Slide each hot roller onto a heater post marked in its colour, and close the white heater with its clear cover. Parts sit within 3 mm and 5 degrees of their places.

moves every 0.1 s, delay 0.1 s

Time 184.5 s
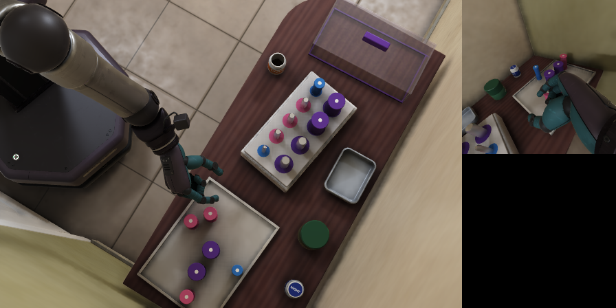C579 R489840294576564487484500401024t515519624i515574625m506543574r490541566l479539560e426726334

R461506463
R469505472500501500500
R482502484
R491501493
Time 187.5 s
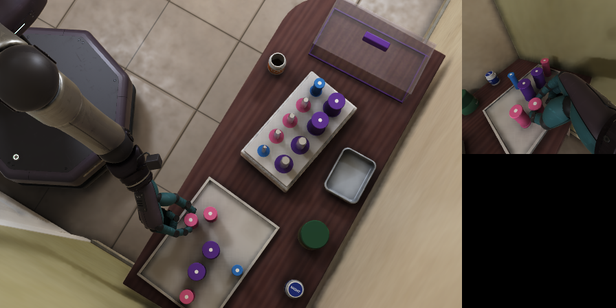C579 R479844280575564486482500402012t515526624i516565625m506543571r490540563l479539557e422729325

R506441508500499500500m500500497
R515441517500498500500m500500497r500500497
R526450528m500500497r500500497l500500498
R536467538501497500500e506479539
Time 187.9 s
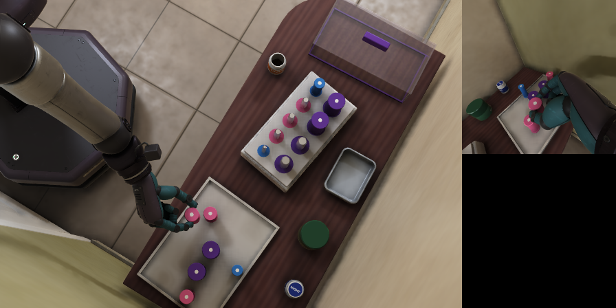C579 R483825285575564487483500401012t515527624i515565625m506543568r490540560l479540554e416713335

R543483545501497500500m500500497r500501497l500500498
R546494548500496500500
R547500550
R546502550500497499500t501515496m500501498r499501499l500501499
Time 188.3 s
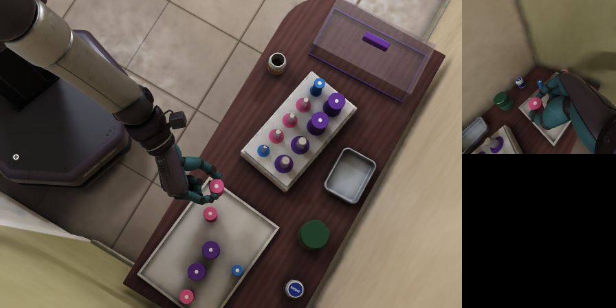C579 R497821299576565490487500401012t515527624i515565625m506543565r491541557l479540552e422712348

R546503550500497499500
R545503549500497500500
R546503549500497500500m500501499r500501499l500501499
R546502550500496500500
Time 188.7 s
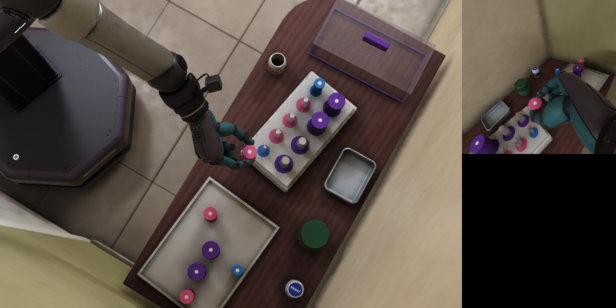C579 R513822317576564492490500400013t515527624i515565625m506544563r490542557l478541551e430717357

R546502550
R546502549500497499500
R545503548500498500500
R539502542500498500500
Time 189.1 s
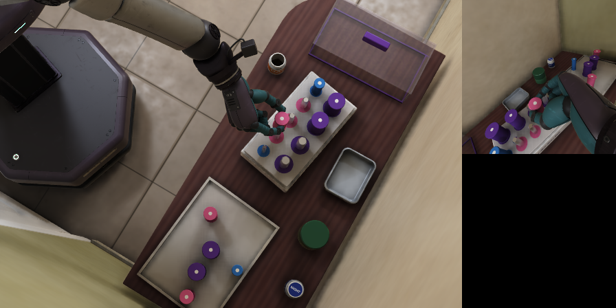C579 R530823334576564495494500400013t515527624i515565625m506545563r490543556l478542551e436724364

R531501534
R518500520
hold
hold
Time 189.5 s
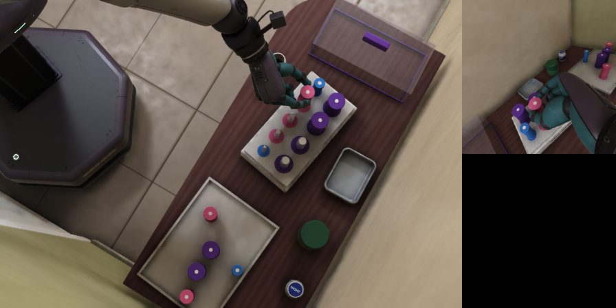C579 R540824345576565496495500400013t515527624i515565625m506545563r490543556l478542551e440730368

hold
hold
hold
R499502500
R499505499
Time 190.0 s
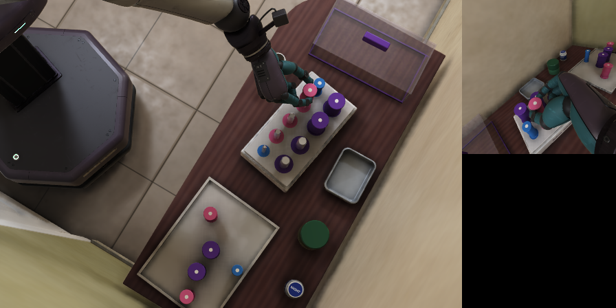C579 R541824345576565496495500400013t515527624i515565625m506545563r490543556l478542551e440730368

R499509499
R499511499
R498517500
R498522500
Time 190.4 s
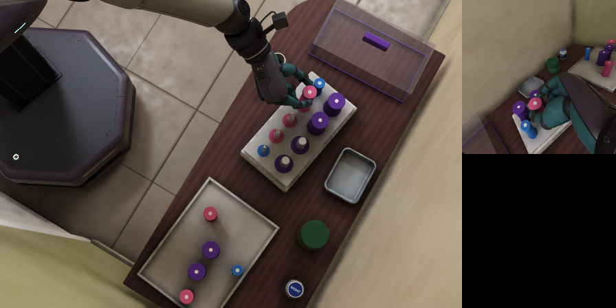C579 R541828345576565496495500400013t515527624i515565625m506545563r490543556l478542551e441733368

R498525500
R498524500t500511497i501489497
R499518500t500504499i500496499
R498512500t500499500i500501500
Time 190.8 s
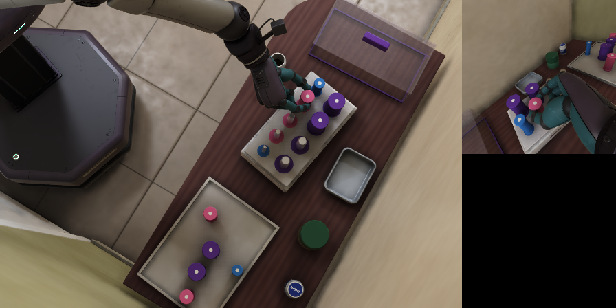C579 R541837345576565496495500400014t515526624i515565625m506545563r490543556l478542551e444739368

Rt500497500i500503500
Rt500496500i500504500
hold
Ri500503500m500499502r500499502l500499501
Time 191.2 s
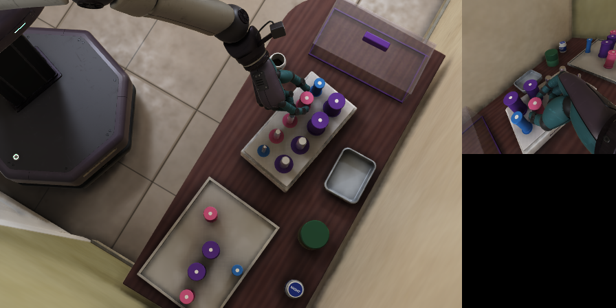C579 R540839345576564496495500400020t515522624i515570625m506545563r490543556l478542551e444740368

Ri500502500m500499506r500499504l500499504
Ri500502500m500498507l500499503
R499496500m500499507r500499506l501498505
R499491500m500500506l500500503
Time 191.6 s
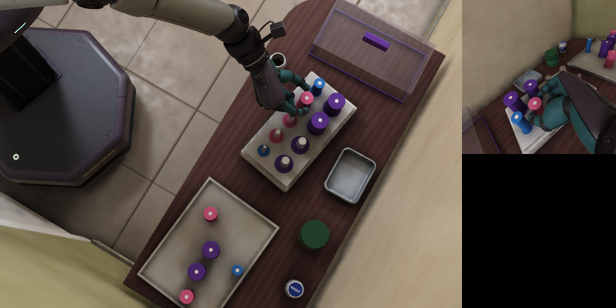C579 R541838345576565496495500400020t515522624i515572625m506543570r490541560l478540554e444740368

R499484500r500499505l500500503
R497478499t500493500i500506500r500499503l500500503
R490480489500501500500m500500501r500500502l500500502
R482485476500503500500m500500501r500500501l501500501e492483494
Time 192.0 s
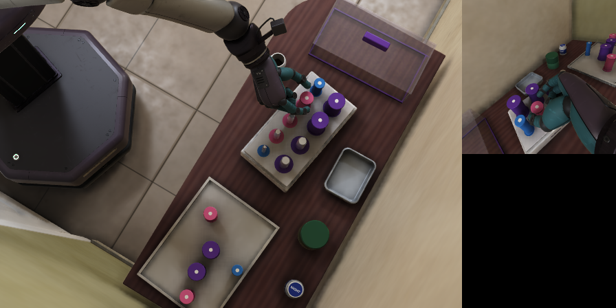C579 R539832343576565496495500400029t515516624i515577625m506543574r490540565l478540559e442735367

R472495462500508500500t500498500l501500501
R467502454500513500500
R465506453501518500500l500499501
R467507455501521501500
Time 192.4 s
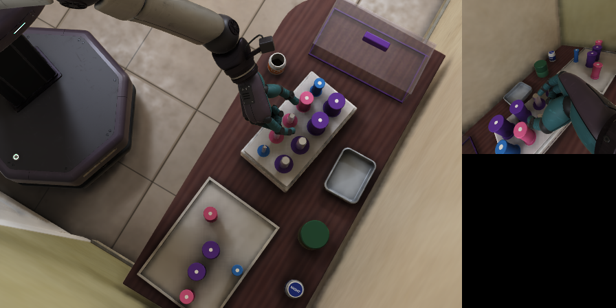C579 R530832329575565486482500402030t515515624i515578625m506544574r490540566l479540559e440732363

R468507457501522501500
R469507458500522501500
R469506457500522501500
R469506457500523501500
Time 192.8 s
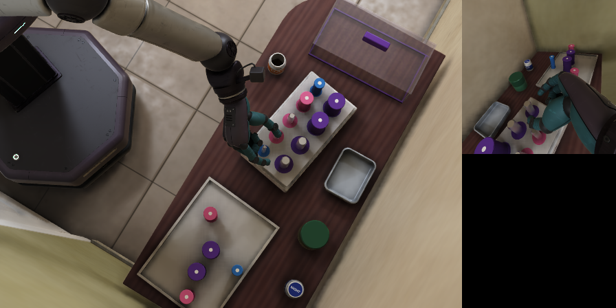C579 R519835314568565468457501410030t515515624i515578625m506544574r490540566l478539560e441734358

R469506457501523501500
R469507458501523501500
R469506457501522501500
R469507457501522501500
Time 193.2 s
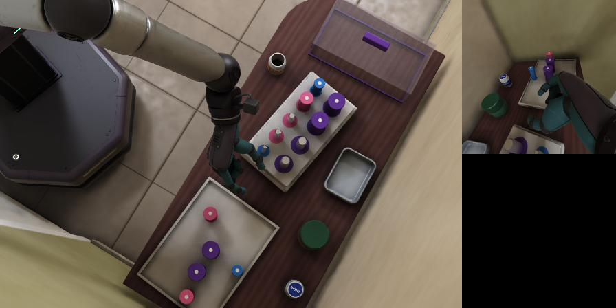C579 R507838296555567450432501427030t515515624i515578625m506544574r490540566l478539560e440738351

R470507457500522501500
R470507457500522501500e500520481
R468507454500520501500e498519479
R467507452501518501500e496517477
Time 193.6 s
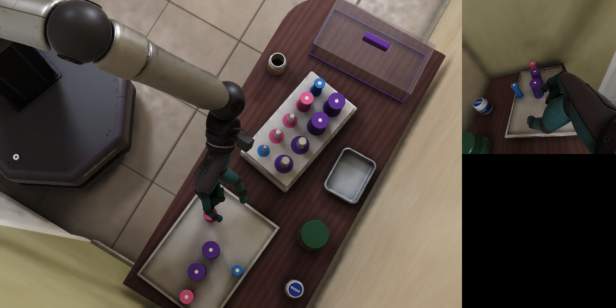C579 R497841280539568438415500447030t515515624i515578625m506544574r490540566l478539560e440744344

R469506457500512500500
R475505466500507500500
R485502480
R493500491
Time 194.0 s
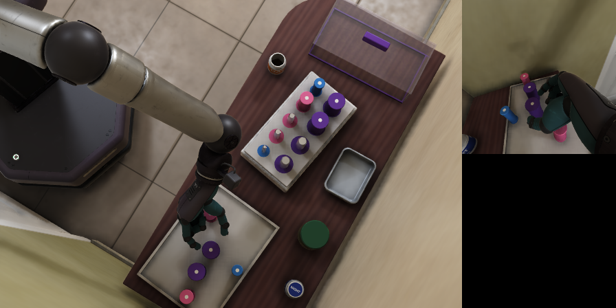C579 R489843268534568435411500454030t515515624i515578625m506544574r490540566l478539560e438746338

hold
hold
R499505498
R500510496
R501515494
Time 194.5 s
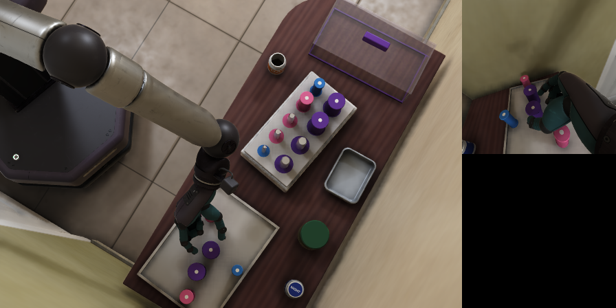C579 R489843268534568435411500454030t515515624i515578625m506544574r490540566l478539560e438748337

R502515493t500505500i500495500
R502512495
R501508497
R499504499t500504500i500495500
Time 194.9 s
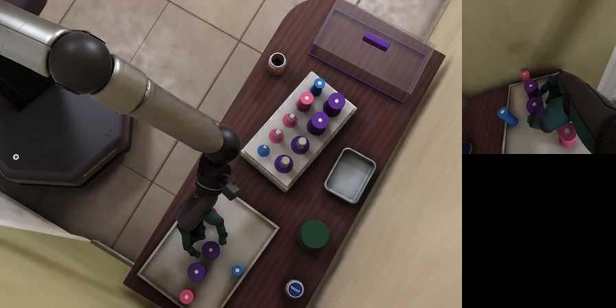C579 R490849266534568435411500454024t515519624i515574625m506544574r490540566l478539560e439753336

Rt500504500
Ri500496500
R499498500t500499500i500498500
R499496500t501505499i501494499m500500499l501500499
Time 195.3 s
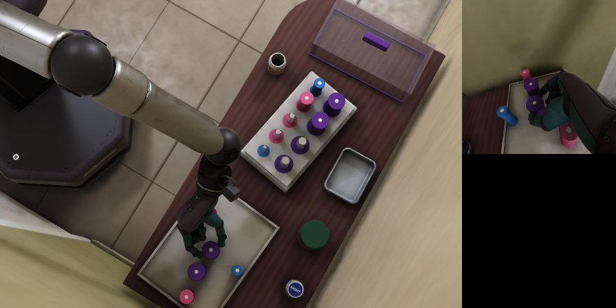C579 R490849266534568435411500454021t515521624i515571625m506544574r490540566l478539560e439754336

R499492500t501512497i502488497m500500497r500500497l501500497
R499482500t501518496i502484496
R500470502m500500497r500500497
R506458509500498500500i502484496m500500497r500500497l501500497
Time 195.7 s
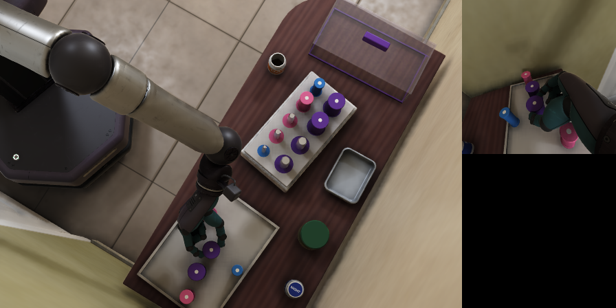C579 R490845266534568435411500454018t515523624i515569625m507544571r490540563l479539557e438750336

R513452518500495500500m500500497r500500497
R523458529500490500500t502516497m500500497
R529468537500485500500m500500497r500500497l500500498
R534479542500481500500
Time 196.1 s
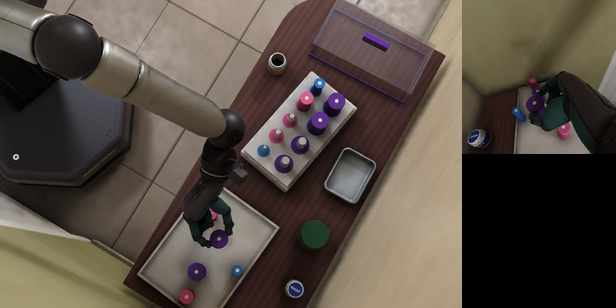C579 R497830274540568438416500445018t515523624i516569625m507544567r491540560l479539554e437738341

R536486544500479500500m500500497r500501497l500501498e503484524
R536489544500479500500
R536490544500479500500
R536490545500479500500t503516496m500501498r499501499l500501499
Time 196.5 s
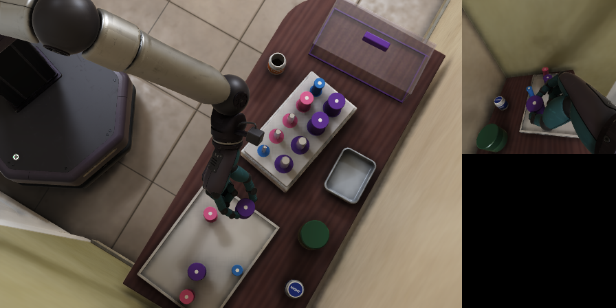C579 R511826290554568450432500426018t515523624i516569625m507544565r491541557l479540552e437733348

R537490545500478500500
R537491545500478500500
R537492544501479499500r500501499l500501499
R537494544501481499500
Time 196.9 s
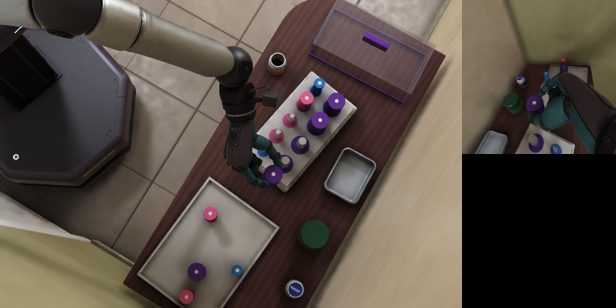C579 R526823308566568468456500410019t516523624i516569625m507545563r490542556l478541551e438730354

R537496544500483499500
R532500539500488500500
R525503531500493500500
R514504518500497500500
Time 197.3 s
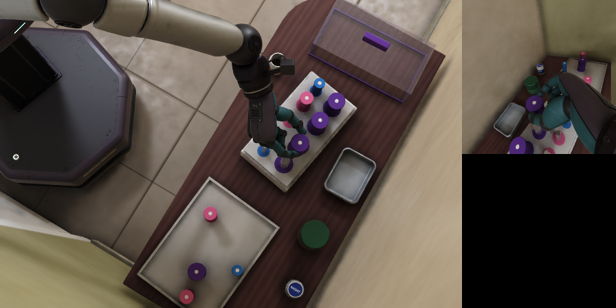C579 R537823321569569477468500405019t516523624i516569625m507545563r490542556l478542551e440733358

R505502508
hold
hold
hold
hold
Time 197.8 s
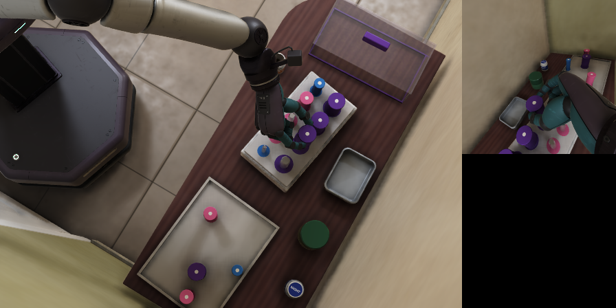C579 R538824323569568478469500405019t516523624i516569625m507545563r490542556l478542551e441735359

hold
R498498499
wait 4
R498502501
R498506501e503505505
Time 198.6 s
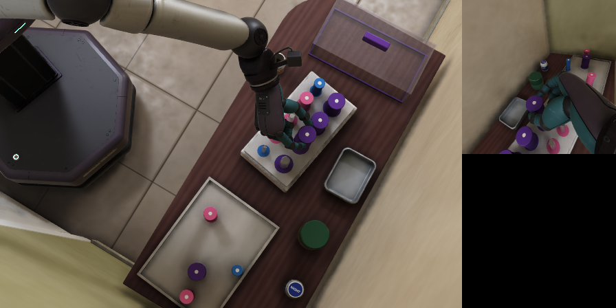C579 R538824323569568478469500405019t516523624i516569625m507545563r490542556l478542551e441735359

R498510501
R498511501
R498516501
R498521500
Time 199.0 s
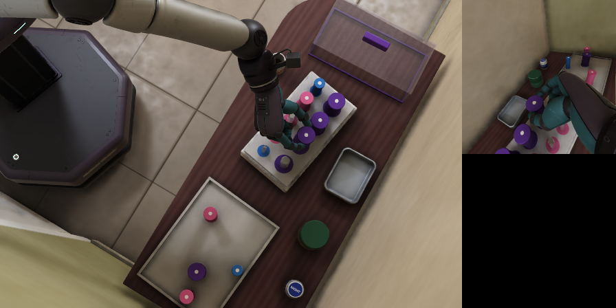C579 R538829323569568478469500405019t516523624i516569625m507545563r490542556l478542551e442737360

R499525500
R499524500t501512497i501488497r500501500
R499519500t500504499i500496499
R498512500t500499500i500501500r500499500
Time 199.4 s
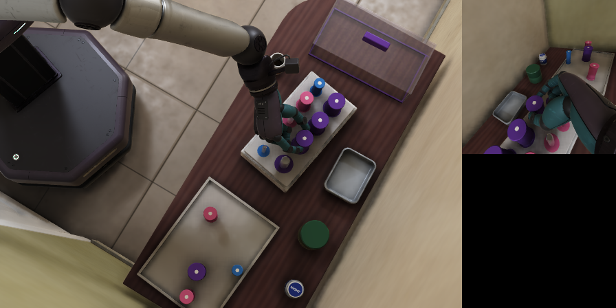C579 R538837323569568477469500405019t516523624i515570625m507545563r490542556l478542551e445743360

Rt500497500i500503500r500499500
R498501501t500495500i500505500
hold
Rm500499503r500499502l500499501
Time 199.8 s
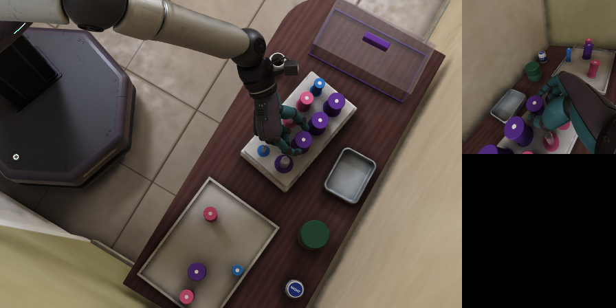C579 R538838323570568477469500405026t516518624i515574625m507545563r490541556l478542551e445744360

Rm500500506r500499504l501497503
Ri500501500m500500506l501498505
R499496500m500500506r500500506l500499504
R499491500m500499505l500500502
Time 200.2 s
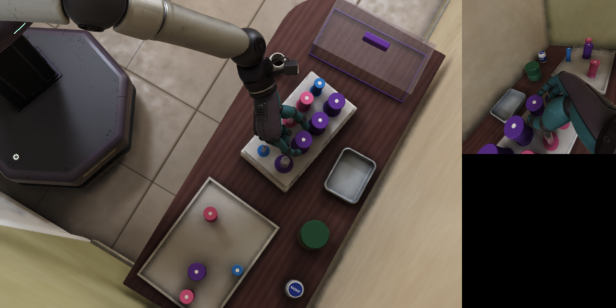C579 R538838323569568478469500405027t515517624i515576625m507544569r490540561l479539555e445744360

R498483500m500499504r500500504l500501503
R496478498t500498500i500502500m500500503
R488480488r500500502l500500503
R477487475500502500500
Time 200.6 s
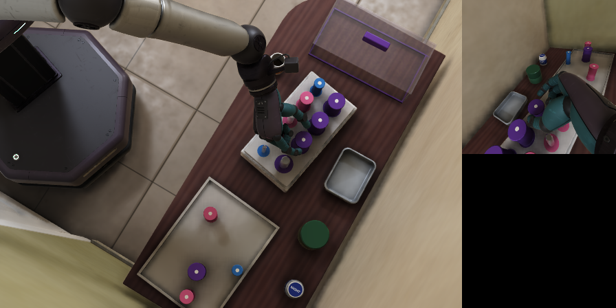C579 R536832321570568477469500405030t515516624i515578625m507544574r490540565l479540558e443739359

R465496461500505499500
R457503453500509499500
R453508450499512499500
R453509449499514499500e495498485
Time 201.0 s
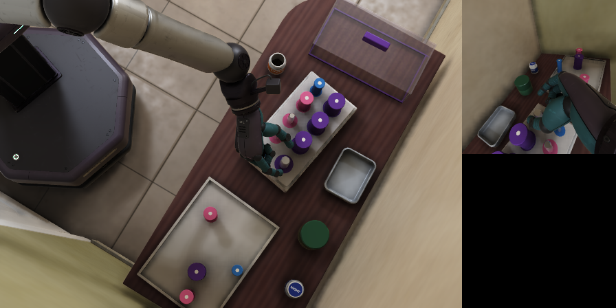C579 R524833307568568471461500408030t515516624i515578625m507544574r490540566l478539559e440734353

R453509449499515499500e496501485
R453509449499515499500
R452510449499515499500
R452510449499515499500
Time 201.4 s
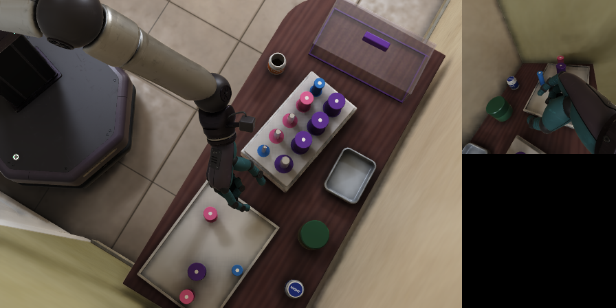C579 R508836288563566459446500416030t515516624i515578625m507544574r490540566l478539559e438734347

R453510449499516498500
R453509449499515498500
R454509449499514499500
R454509450499512499500
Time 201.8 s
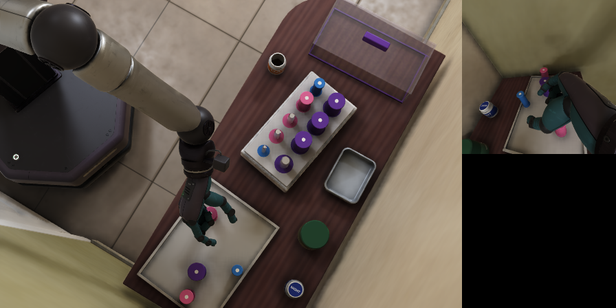C579 R490840268555565447430500429030t515516624i515578625m507544574r490540566l478539559e435737339

R460508456500508500500
R468506466500505499500e494505485
R480503480
hold
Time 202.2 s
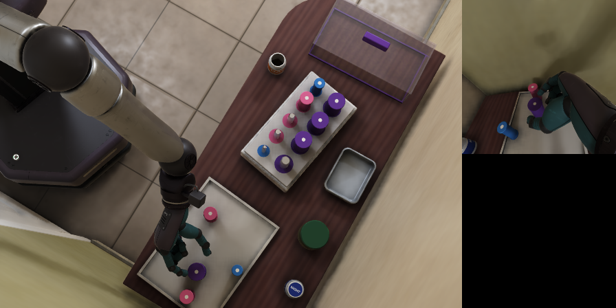C579 R481842256552564443426500433030t515516624i515578625m507544574r490540566l478539559e433738333

R497500498
hold
hold
R500504498
R502510497
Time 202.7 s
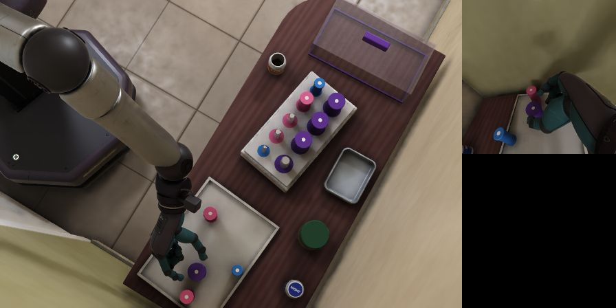C579 R480843256552564443426500433030t515516624i515578625m507544574r490540566l478539559e433739333

R504515495
R504516495t500505500i500495500
R502512496
R501508497t500505500
